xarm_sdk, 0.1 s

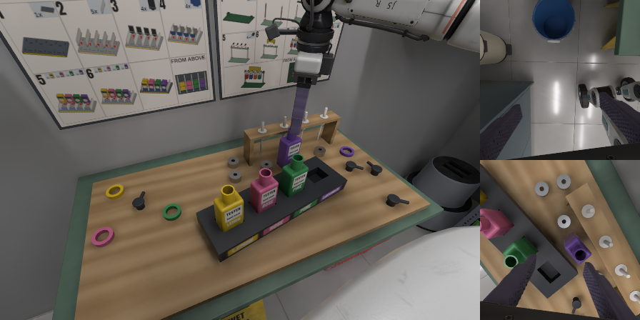R 475 -425 209, -1 1 -100, 64 -77 -1, 78. L 250 360 98, 0 0 -100, 0 -100 0, 128. Base. Head -32 42. Camera 141 -44 508, 63 -40 -67, -53 -85 0
right.set_servo_cartesian([475.5, -425.3, 209.5, -179.5, 0.1, 39.7])
right.set_gripper_position(520)
left.set_servo_cartesian([249.9, 359.7, 98.2, 180.0, 0.0, 0.0])
left.set_gripper_position(850)
base.move(0.0, 0.0, 0.0)
head.move(-32.0, 41.8)

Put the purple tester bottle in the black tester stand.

right.set_servo_cartesian([489.9, -436.6, 205.9, -180.1, 0.1, 31.2])
left.set_servo_cartesian([249.7, 359.7, 98.2, 180.0, 0.0, 0.0])
base.move(-0.2, 0.0, 0.0)
